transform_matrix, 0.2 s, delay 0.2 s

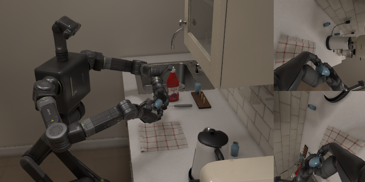R 541 -64 1101, 0 100 0, 58 0 -82, 36, tips 14 20 124, 24 71 126, 6 72 125, -10 43 56, -22 41 51. L 541 -27 1100, -1 -100 0, -64 1 77, 31, tips 16 -22 124, 24 -68 126, 6 -68 126, -10 -43 56, -22 -42 51. Base. Camera 959 -1378 1875, -33 83 -45, 94 35 -4
right matrix: 0.818 0.575 0.004 0.541 -0.004 -0.001 1.000 -0.064 0.575 -0.818 0.002 1.101; gripper: 0.036; thumb: 0.014 0.020 0.124; index: 0.024 0.071 0.126; middle: 0.006 0.072 0.125; ring: -0.010 0.043 0.056; little: -0.022 0.041 0.051
left matrix: 0.770 -0.638 -0.012 0.541 -0.010 0.007 -1.000 -0.027 0.638 0.770 -0.001 1.100; gripper: 0.031; thumb: 0.016 -0.022 0.124; index: 0.024 -0.068 0.126; middle: 0.006 -0.068 0.126; ring: -0.010 -0.043 0.056; little: -0.022 -0.042 0.051
base: 0.000 0.000 0.000

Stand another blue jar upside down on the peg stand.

right matrix: 0.818 0.575 0.004 0.541 -0.004 -0.001 1.000 -0.064 0.575 -0.818 0.001 1.101; gripper: 0.064; thumb: 0.015 0.007 0.124; index: 0.024 0.086 0.126; middle: 0.006 0.086 0.125; ring: -0.010 0.040 0.064; little: -0.021 0.040 0.057
left matrix: 0.770 -0.638 -0.013 0.541 -0.010 0.008 -1.000 -0.027 0.639 0.770 0.000 1.100; gripper: 0.016; thumb: 0.016 -0.035 0.122; index: 0.023 -0.062 0.124; middle: 0.006 -0.061 0.123; ring: -0.010 -0.042 0.056; little: -0.021 -0.042 0.051
